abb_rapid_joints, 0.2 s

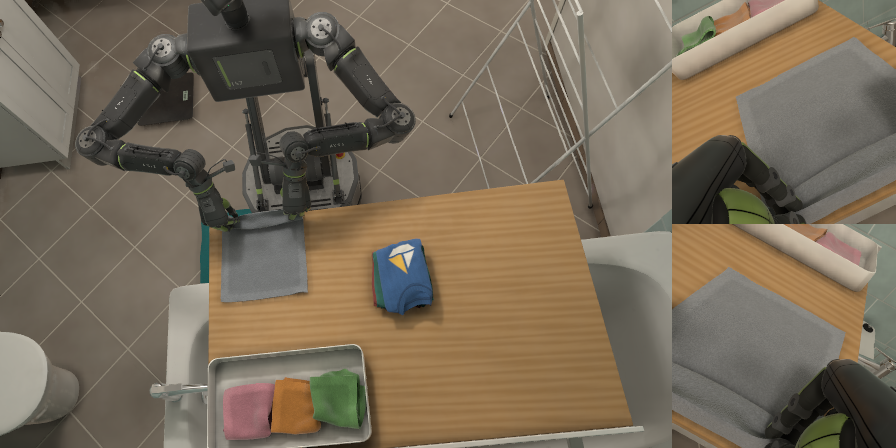R joints 79 45 -81 118 58 -74 78, 465 -99 896, -12 22 -97, 99 3 -12, 1, tips 16 35 125, 21 50 126, 4 52 126, -12 47 122, -28 49 110. L joints 66 35 -67 118 50 -88 80, 456 59 898, -12 -24 -96, -99 -3 12, 0, tips 18 -38 126, 22 -53 126, 8 -52 126, -13 -47 121, -28 -49 109. Torso joints 359. Base. Camera 1077 297 2248, -38 -7 -92, 8 99 -11
T_ROB_R: MoveAbsJ [78.5,45.3,-80.8,118.0,57.8,-74.2,77.8], vmax, fine, tool0;
T_ROB_R: g_MoveTo 0.6;
T_ROB_R: Set_thumb [15.5,35.3,125.0];
T_ROB_R: Set_index [21.5,49.9,125.6];
T_ROB_R: Set_middle [3.7,51.9,126.1];
T_ROB_R: Set_ring [-12.4,47.1,122.0];
T_ROB_R: Set_little [-28.0,48.8,109.5];
T_ROB_L: MoveAbsJ [66.5,35.5,-66.8,118.4,49.9,-88.3,80.3], vmax, fine, tool0;
T_ROB_L: g_MoveTo 0.0;
T_ROB_L: Set_thumb [17.7,-38.1,125.7];
T_ROB_L: Set_index [21.7,-52.9,126.4];
T_ROB_L: Set_middle [8.5,-51.5,126.2];
T_ROB_L: Set_ring [-12.7,-46.8,121.4];
T_ROB_L: Set_little [-27.7,-48.8,109.5];
Set_torso [359.4];
Set_base [0.0,0.0,0.0];

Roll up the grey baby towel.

T_ROB_R: MoveAbsJ [80.1,43.1,-79.5,111.4,67.4,-76.5,72.9], vmax, fine, tool0;
T_ROB_R: g_MoveTo 0.0;
T_ROB_R: Set_thumb [20.1,76.6,103.0];
T_ROB_R: Set_index [18.5,27.2,113.6];
T_ROB_R: Set_middle [4.7,39.0,118.6];
T_ROB_R: Set_ring [-12.4,46.9,121.9];
T_ROB_R: Set_little [-27.9,49.6,109.5];
T_ROB_L: MoveAbsJ [68.4,33.4,-65.0,111.7,58.4,-90.5,76.7], vmax, fine, tool0;
T_ROB_L: Set_thumb [20.6,-81.1,102.0];
T_ROB_L: Set_index [18.1,-28.6,114.6];
T_ROB_L: Set_middle [4.9,-39.3,119.7];
T_ROB_L: Set_ring [-12.7,-47.4,121.3];
Set_base [0.1,0.1,0.0];
